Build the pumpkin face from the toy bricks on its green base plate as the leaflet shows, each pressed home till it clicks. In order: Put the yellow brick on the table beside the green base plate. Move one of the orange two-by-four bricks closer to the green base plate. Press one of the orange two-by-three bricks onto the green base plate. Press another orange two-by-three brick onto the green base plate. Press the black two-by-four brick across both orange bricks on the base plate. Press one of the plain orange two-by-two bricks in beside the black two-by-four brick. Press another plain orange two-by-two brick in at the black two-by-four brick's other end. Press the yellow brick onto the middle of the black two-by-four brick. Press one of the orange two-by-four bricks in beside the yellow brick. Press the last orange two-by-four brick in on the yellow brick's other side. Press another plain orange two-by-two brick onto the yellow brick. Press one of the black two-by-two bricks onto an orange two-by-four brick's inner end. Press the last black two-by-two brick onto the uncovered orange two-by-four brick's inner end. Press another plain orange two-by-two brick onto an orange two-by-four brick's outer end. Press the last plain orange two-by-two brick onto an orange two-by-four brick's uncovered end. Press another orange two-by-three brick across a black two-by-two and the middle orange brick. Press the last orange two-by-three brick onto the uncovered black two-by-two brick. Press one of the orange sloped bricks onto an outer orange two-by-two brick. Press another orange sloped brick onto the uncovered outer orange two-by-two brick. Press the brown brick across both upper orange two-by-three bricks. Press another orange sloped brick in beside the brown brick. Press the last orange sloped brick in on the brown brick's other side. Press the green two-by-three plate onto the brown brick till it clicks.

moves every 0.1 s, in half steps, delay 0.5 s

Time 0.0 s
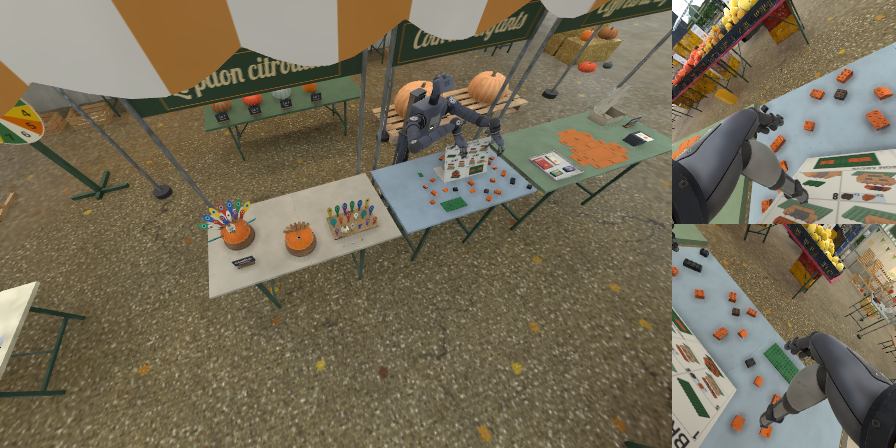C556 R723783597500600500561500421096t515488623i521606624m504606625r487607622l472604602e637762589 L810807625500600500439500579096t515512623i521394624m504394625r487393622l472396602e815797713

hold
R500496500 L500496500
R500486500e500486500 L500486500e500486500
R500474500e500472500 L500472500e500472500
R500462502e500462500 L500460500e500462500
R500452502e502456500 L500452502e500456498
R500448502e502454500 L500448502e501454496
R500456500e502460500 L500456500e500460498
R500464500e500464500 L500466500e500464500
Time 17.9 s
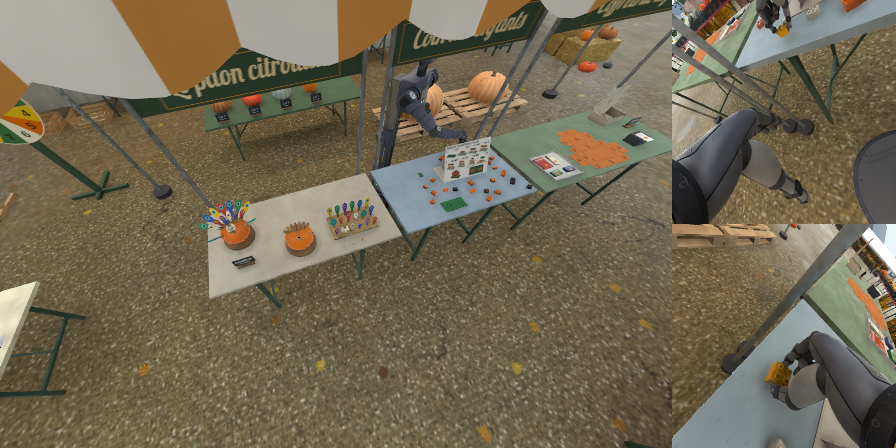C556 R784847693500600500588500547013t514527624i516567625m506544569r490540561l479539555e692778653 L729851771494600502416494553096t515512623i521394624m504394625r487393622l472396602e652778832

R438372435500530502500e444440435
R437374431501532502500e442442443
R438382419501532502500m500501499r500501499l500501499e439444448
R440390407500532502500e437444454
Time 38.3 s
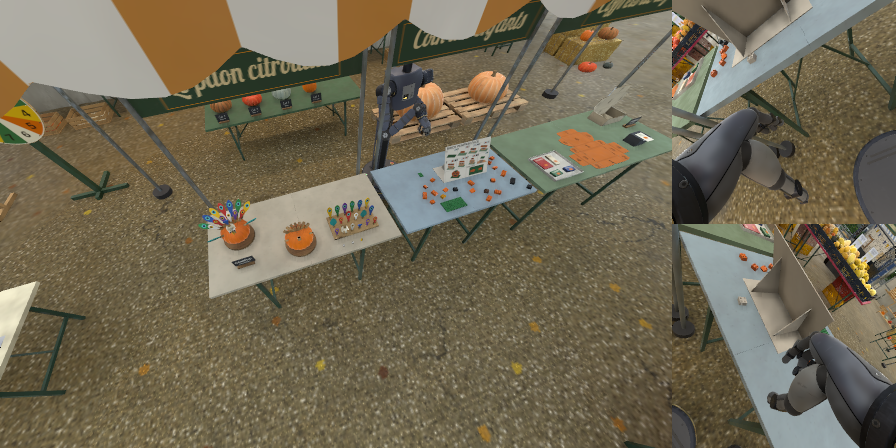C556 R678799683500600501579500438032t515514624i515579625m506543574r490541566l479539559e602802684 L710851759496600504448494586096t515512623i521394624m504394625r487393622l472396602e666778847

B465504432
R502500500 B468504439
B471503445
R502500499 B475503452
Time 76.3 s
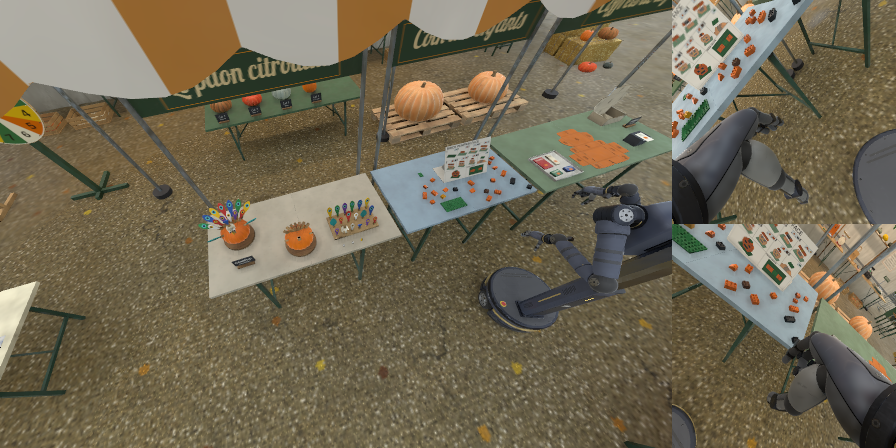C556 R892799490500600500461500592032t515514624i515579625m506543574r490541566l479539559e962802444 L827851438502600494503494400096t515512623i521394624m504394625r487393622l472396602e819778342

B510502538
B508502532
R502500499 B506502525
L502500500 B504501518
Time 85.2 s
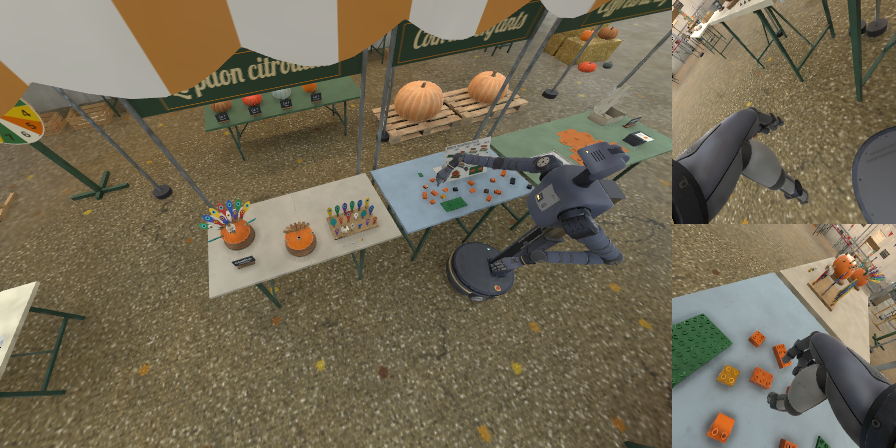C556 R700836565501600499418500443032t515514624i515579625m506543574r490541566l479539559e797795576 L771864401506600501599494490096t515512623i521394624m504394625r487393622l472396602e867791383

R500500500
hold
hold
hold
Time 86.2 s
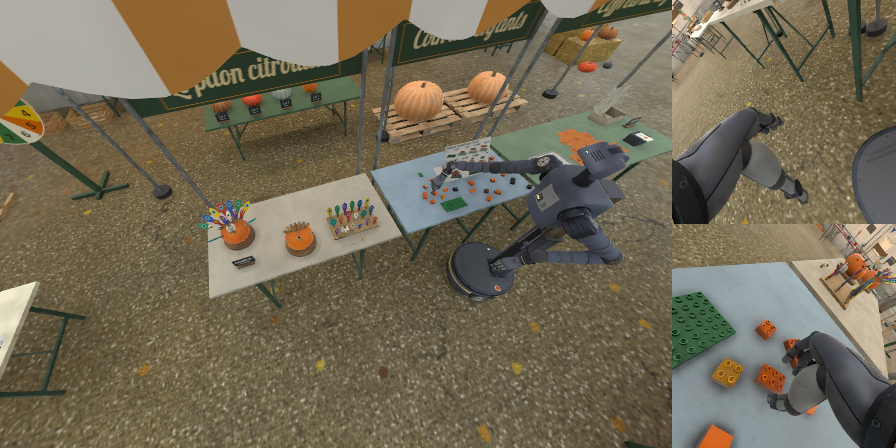C556 R697851564500600500420500440032t515514624i515579625m506543574r490541566l479539559e792800570 L771864401506600501599494490096t515512623i521394624m504394625r487393622l472396602e867791383

Rt500504500i500495500
Rt500504500i500494500
Rt500504500i500494500
Rt500507498i500493498
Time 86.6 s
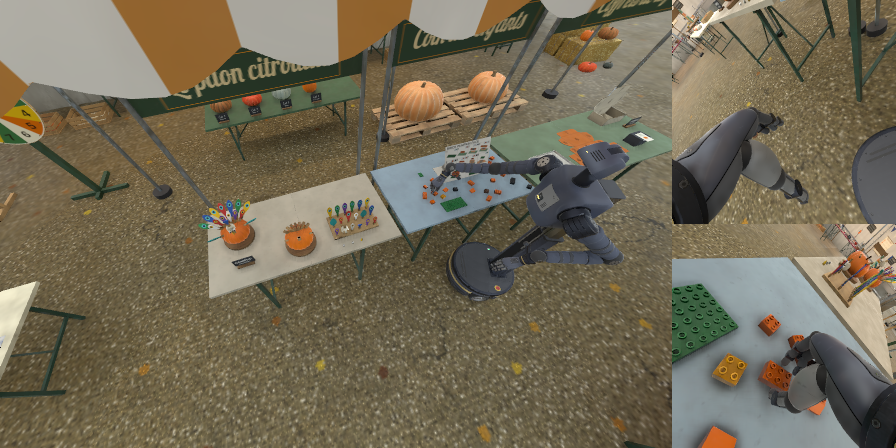C556 R697856564500600500420500440024t515520624i515573626m506543574r490541566l479539559e791801568 L771864401506600501599494490096t515512623i521394624m504394625r487393622l472396602e867791383

Rt502520494i503480493m500500497r500500498l500501498
R502496500t503533487i505469486r500500497l500500497
R505474497500496500500t504535486i506466485m500500497l501500497
R510452492500488500500t504535486i505466484m500500497r500500497l501500498
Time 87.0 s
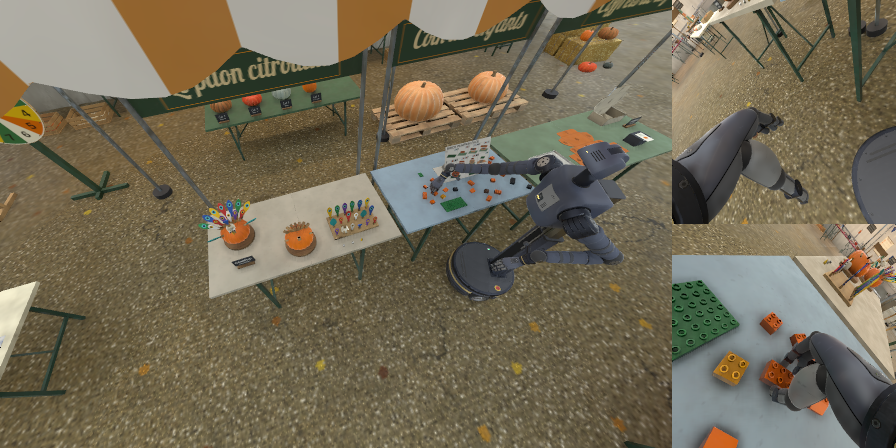C556 R696857564500600500420500440017t515524625i515568626m506543574r490541566l479539559e791801568 L771864401506600501599494490096t515512623i521394624m504394625r487393622l472396602e867791383

R526450480500470500500m500500497r500500497l501501498
R545464468498454500500m500500497l500500498
R555482462498448500500m500500497r500500497l500500498
R555492462500446500500
R551496461500444500500m500500497r499501497l500501498
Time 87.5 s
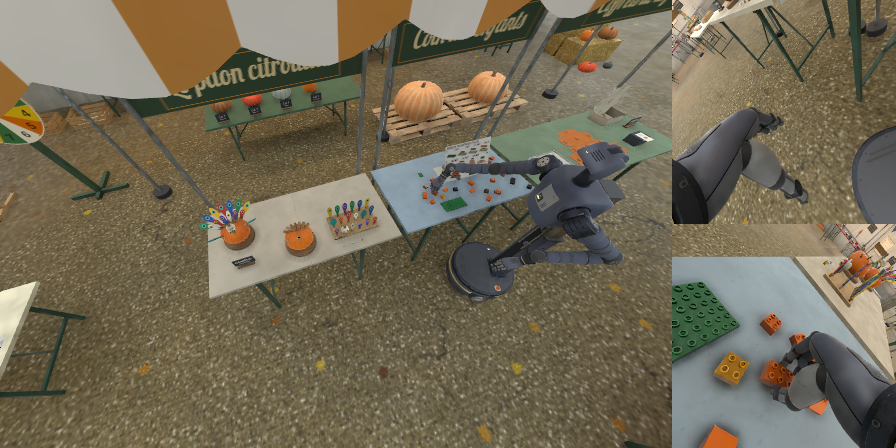C556 R697855564500600500421500439014t515526624i517566625m506543571r490540563l479539557e792801569 L771864401506600501599494490096t515512623i521394624m504394625r487393622l472396602e867791383

R548498462498444500500
R548498464499446498500
R550498465500446498500m500501498r500501498l500501499
R550498463500446500500
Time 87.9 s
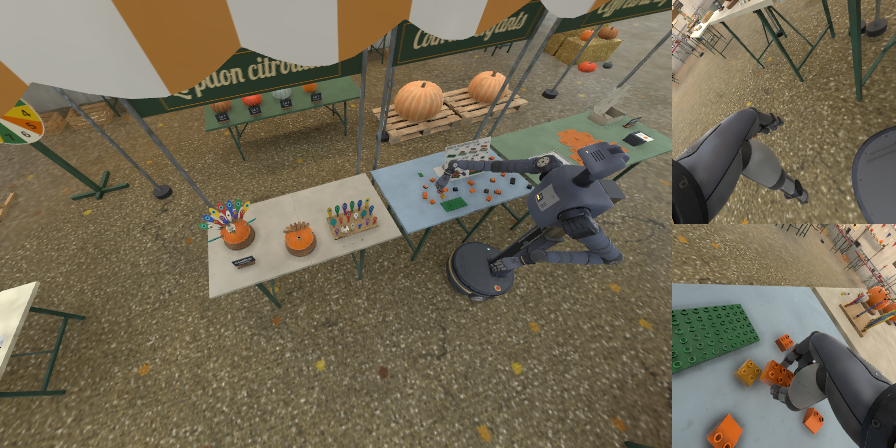C556 R706847557500600500445500417014t515526624i515566625m506544567r491540560l479540554e795799573 L771864401506600501599494490096t515512623i521394624m504394625r487393622l472396602e867791383

R553498461498446500500
R555498460499448498500
R558500458500450498500
R550506465500464500500
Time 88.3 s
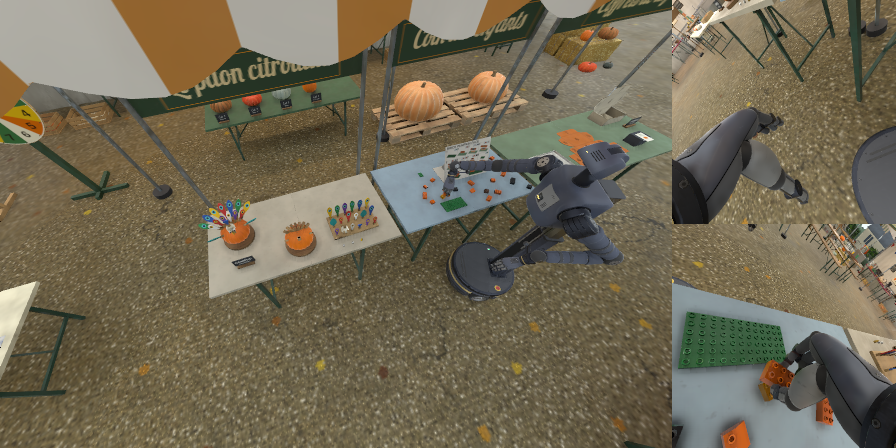C556 R716847550500600500477500403014t515526624i515566625m506544564r490541557l479541552e796798573 L771864401506600501599494490096t515512623i521394624m504394625r487393622l472396602e867791383

R537514474500482500500
R520512486
R505506495499500498500
R498500500
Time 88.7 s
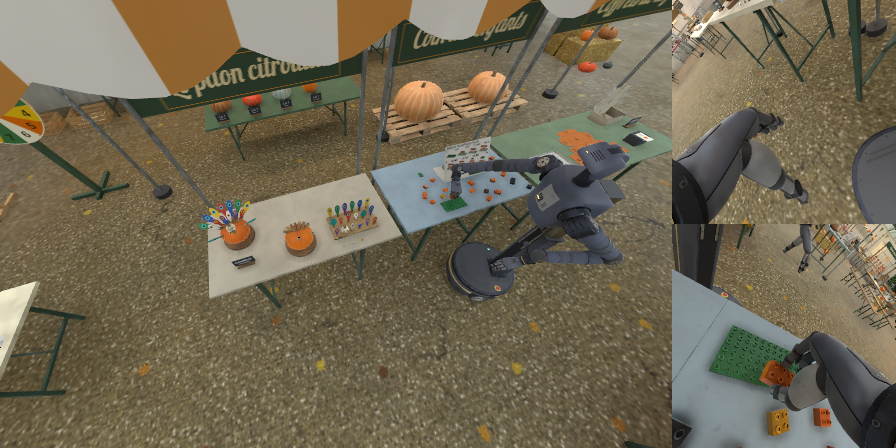C556 R728846541500600500521500402014t515526624i515566625m506545563r490542556l478541551e797798574 L771864401506600501599494490096t515512623i521394624m504394625r487393622l472396602e867791383

hold
hold
hold
R499506498502498500500
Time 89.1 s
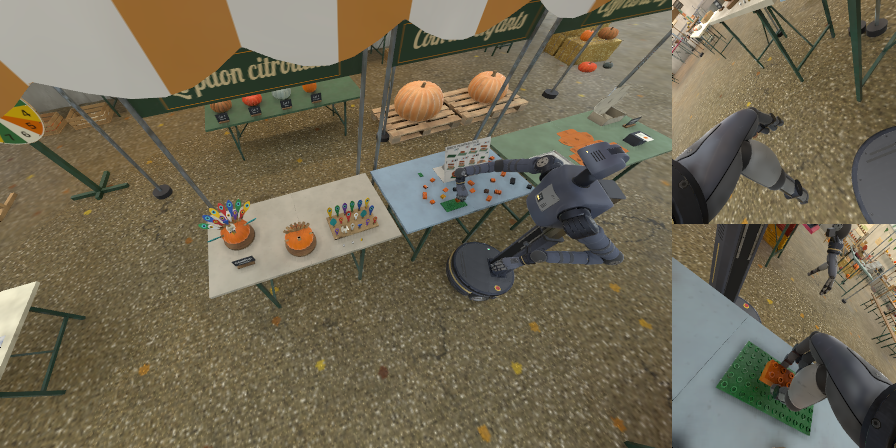C556 R735848536499600500534501406014t515526624i515566625m506545563r490542556l478541551e799799574 L771864401506600501599494490096t515512623i521394624m504394625r487393622l472396602e867791383

R495514495
R495522497
R498526500
R500522500
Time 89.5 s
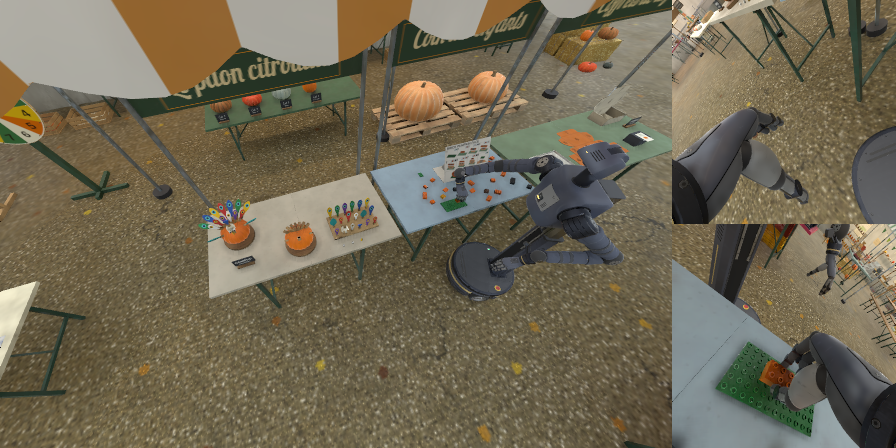C556 R735848536500600500533500406014t515526624i515566625m506545563r490542556l478541551e799799574 L771864401506600501599494490096t515512623i521394624m504394625r487393622l472396602e867791383

R500514500
R500510500
R500510500
R500516500
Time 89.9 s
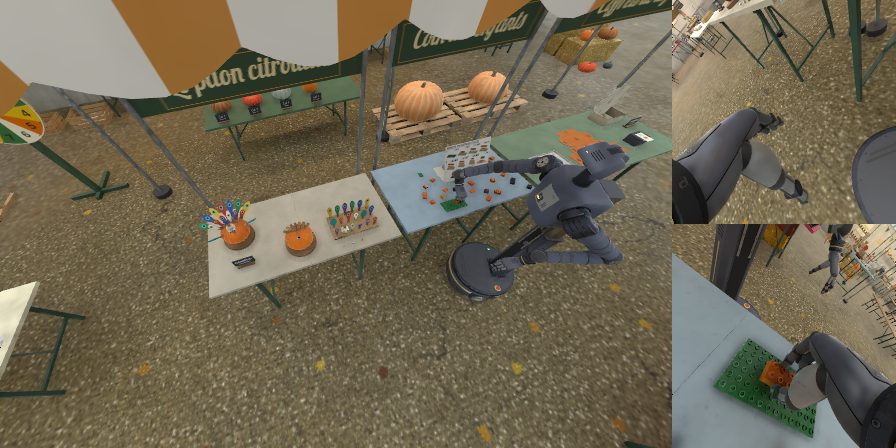C556 R734852536500600501534501406014t515526624i515566625m506545563r490542556l478541551e798800572 L771864401506600501599494490096t515512623i521394624m504394625r487393622l472396602e867791383

R500522500
R502526500
R502526500
R500524500
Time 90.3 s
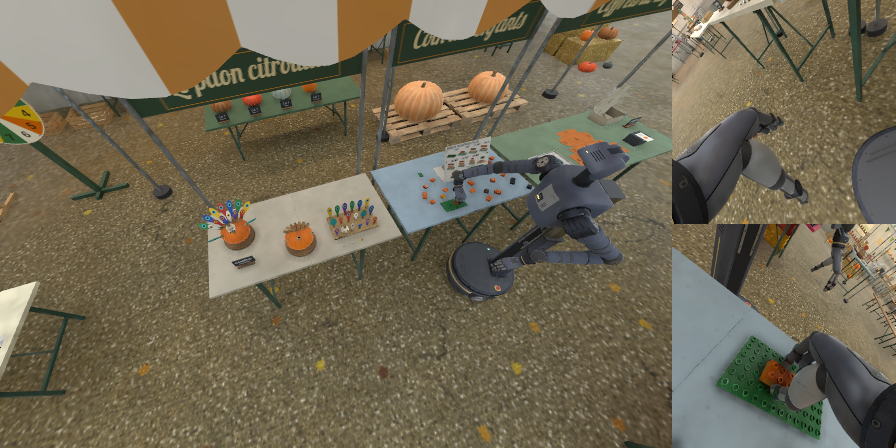C556 R734855536500600501534500406014t515526624i515566625m506545563r490542556l478541551e798801571 L771864401506600501599494490096t515512623i521394624m504394625r487393622l472396602e867791383

hold
R500516502
R500508502
R500506502
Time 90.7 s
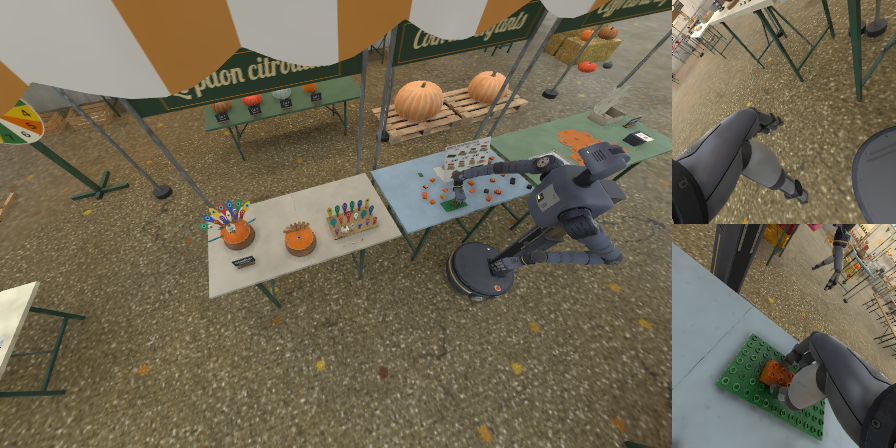C556 R734856536499600500534501406014t516526624i515565625m506545563r490542556l478541551e798801571 L772864401506600501599494490096t515512623i521394624m504394625r487393622l472396602e867791383

hold
hold
R500504500t501519495i503482495r500501500
R500500500t501500500i500499500r500500499
R500498502t500499500i500501500r500499500
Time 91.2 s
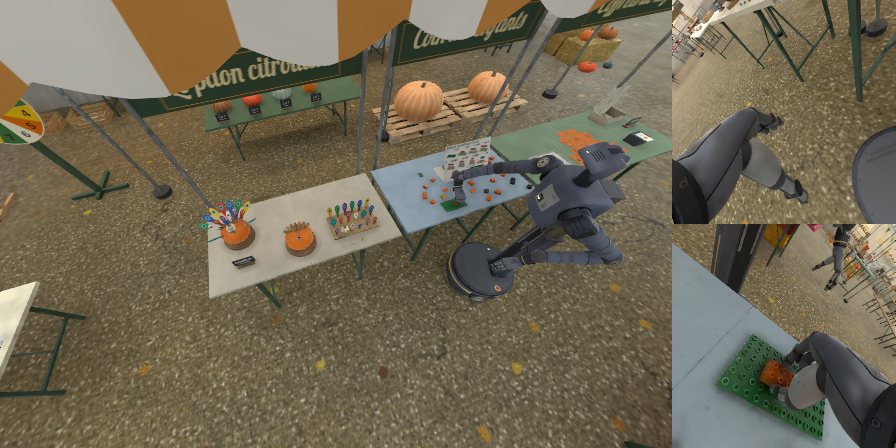C556 R734856536500600501534501406014t516526624i515565625m506545563r490542556l478541551e798801571 L771864401506600501599494490096t515512623i521394624m504394625r487393622l472396602e867791383

R501496502t500498500i500502500r500499500
R503476503500504500500t500497500i500503500
R510456511500510500500t500492500i500508500m500499503r500500502l500499501
R530458536500524500500t500490500i500511500m500499506r500499503l500499504
R552474558500540500500t499493500i500508500m500500506r500499507l500499503
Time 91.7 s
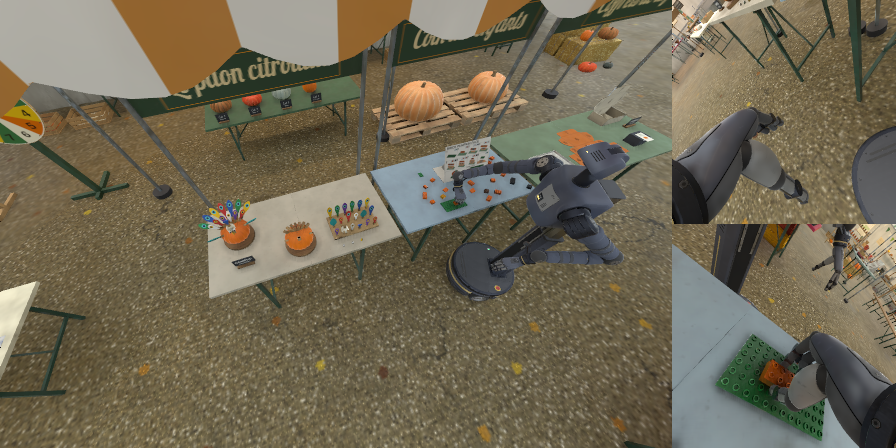C556 R734856536500600501534501406017t516524624i515567625m506545563r490542556l478541551e798801571 L771864401506600501599494490096t515512623i521394624m504394625r487393622l472396602e867791383

R561488571500550500500t499498500m500500506l501498503
R561496571498554500500m500500506l501499504
R558500568498554500500r500500502l501499504
R557502563500554500500r500500502l500500503
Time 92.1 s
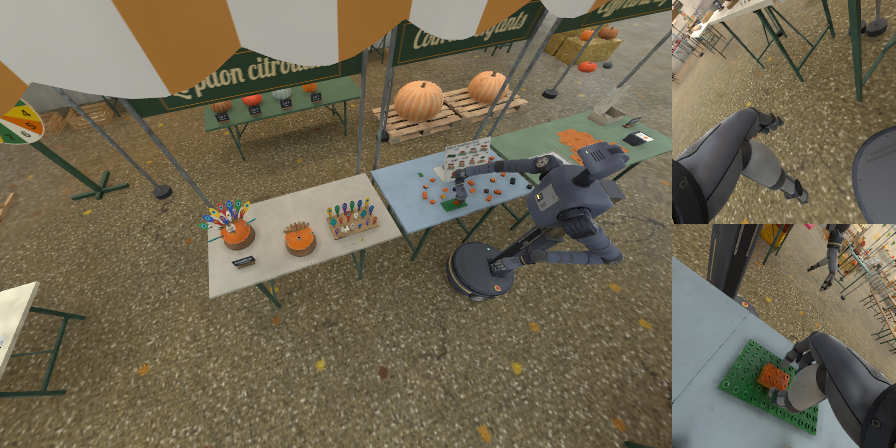C556 R736850537500600501529501404025t516518624i515573625m506544564r490541557l478541552e800800573 L771864401506600501599494490096t515512623i521394624m504394625r487393622l472396602e867791383

R555502563500554500500r500500502e593438517
R555502561500554500500e588448503
R555504563500552500500e589464489
R557504563500552498500e587486474
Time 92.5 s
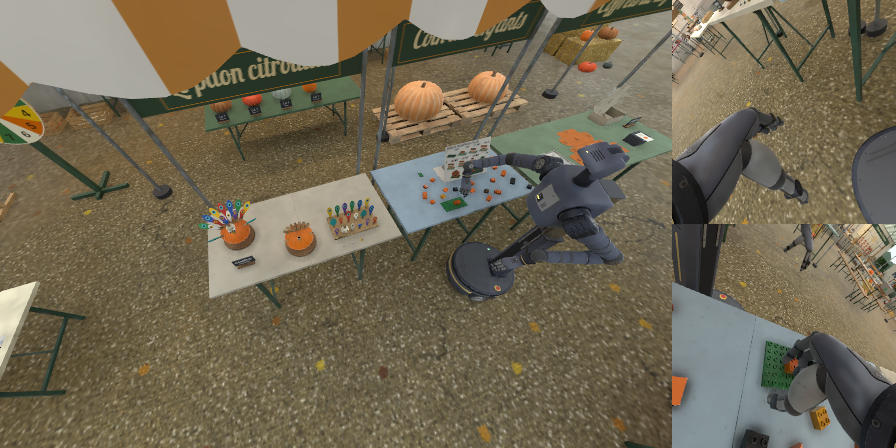C556 R748848552500600500493500400032t515514624i515579625m506543573r490540564l479539557e820791583 L771864402506600501599494490096t515512623i521394624m504394625r487393622l472396602e867791383

R560502566500554498500e588498462
R561502571502554500500e583504454 L500500500
R561502571502548500500e572512450
R558504566500542498500e557530444
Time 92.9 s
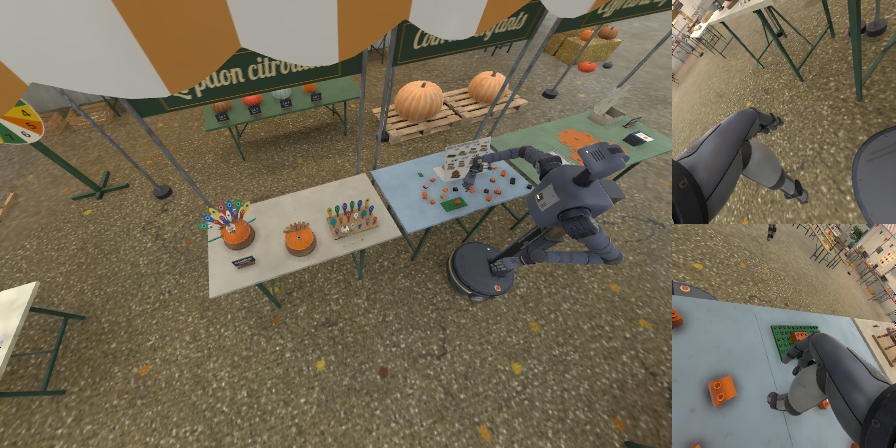C556 R761848567500600500451500413032t515514624i515579625m506544574r490540566l479539559e845777586 L771864401506600501599494490096t515512623i521394624m504394625r487393622l472396602e867790383

R545512550500528498500e533528457
R531518534500514498500
R514514518
hold
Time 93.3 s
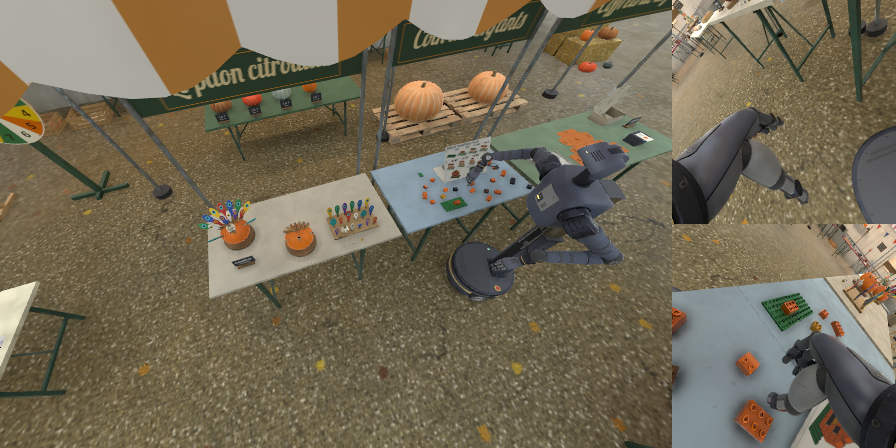C556 R772848580499600500424499435032t515514624i515579625m506544574r490540566l479539559e858777579 L771864401506600501599494490096t515512623i521394624m504394625r487393622l472396602e867791383

hold
hold
R501514496t500505500i500495500
R499528496
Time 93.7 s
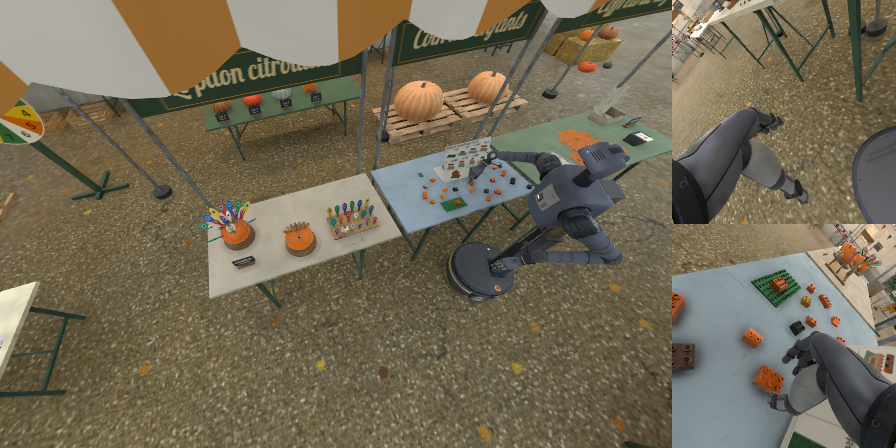C556 R780851590500600500414500449032t515514624i515579625m506544574r490540566l479539559e867782571 L771864401506600501599494490096t515512623i521394624m504394625r487393622l472396602e867790383

R499532496500498500500t500505500i500495500
R499524498t500504500i500495500
R500516500t500504500i500495500
Rt500504500i500495500
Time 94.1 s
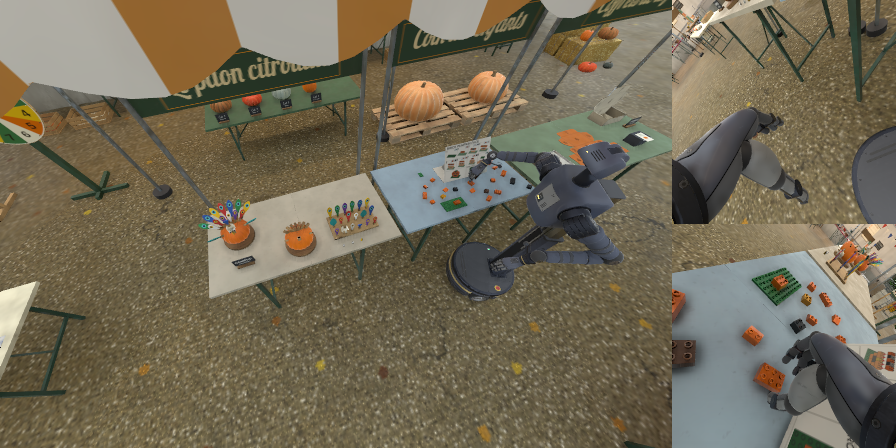C556 R780851590500600500414500449032t515514624i515579625m506544574r490540566l479539559e867782571 L771864401506600501599494490096t515512623i521394624m504394625r487393622l472396602e867790383

Rt500504500i500495500
R500500500t500505500i500495500
Rt500505500i500495500
Rt501512497i502487497m500500499r500500499l500500499
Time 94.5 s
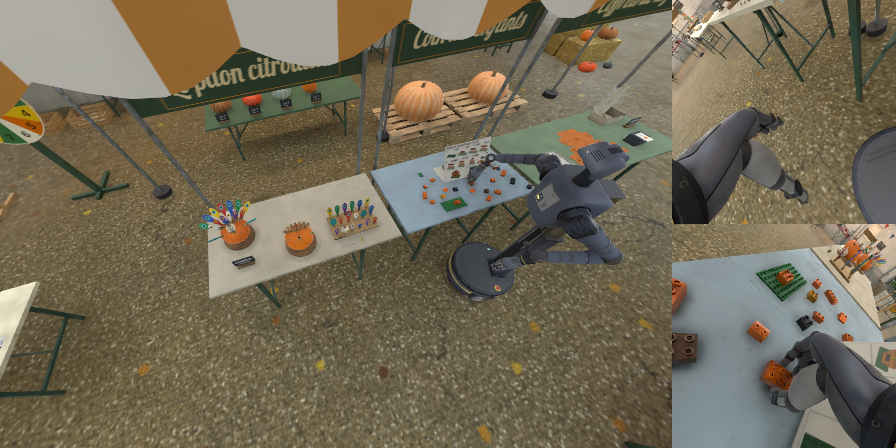C556 R780857589501600500414500448023t515520624i515572625m506544574r490540566l479539559e865784570 L771864402506600501599494490096t515512623i521394624m504394625r487393622l472396602e867790383

Rt502525492i504475491m500500497r500500497l501500498
R498496500t504536485i506465483l501501497
R495472497500498500500t504535486m500500497r500500497
R488450489500492500500t504536485i506465483m500500497r500500497l501500498
R463454464500476500500m500500497r500500497l500500498
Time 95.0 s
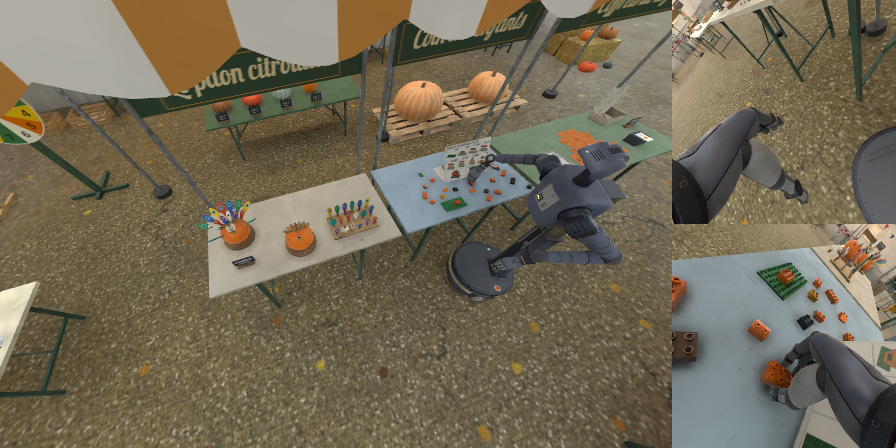C556 R780857589500600500414500448016t515524625i515567626m506544574r490540566l479539559e865785570 L771864401506600501599494490096t515512623i521394624m504394625r487393622l472396602e867790383

R439470438500460500500m500500497r500500497l500500498
R423484426500450500500e429488555
R422494425500448500500i507465484m500500497r500501497l500501498e414488557
R427496429500448502500
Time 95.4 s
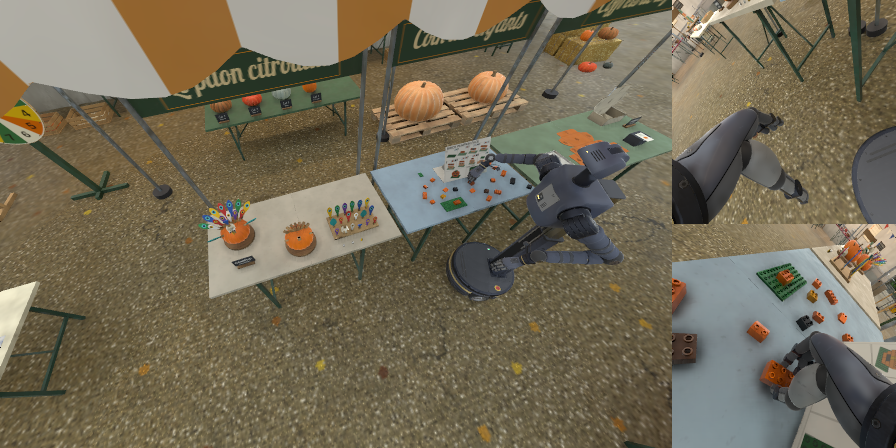C556 R780855589500600500415500448014t515526624i516566625m506544571r490540563l479540556e865784571 L771864402506600501599494490096t515512623i521394624m504394625r487393622l472396602e867790383

R432496432498448501500m500500497l500501498
R436496435498448500500m500501498r499501499e404532514
R436496435500448500500e403556493
R432496432500446502500
